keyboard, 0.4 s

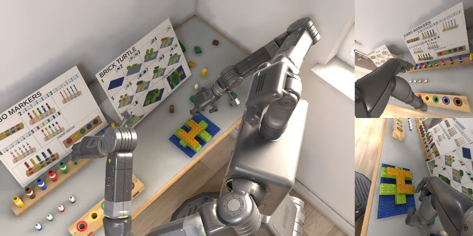R 162 1385 892, 2 100 -3, -96 1 -26, 26, tips 16 18 106, 16 76 108, 6 43 74, -10 41 66, -21 39 60. L -212 1120 556, 0 100 0, 95 0 -32, 96, tips 15 12 123, 21 -106 124, 4 -106 125, -13 -107 122, -28 -104 102. Base. Camera 1455, 3 85 53, 100 -4 0

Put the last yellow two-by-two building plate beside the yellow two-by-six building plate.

R> d41 r8 w56 e14 x1
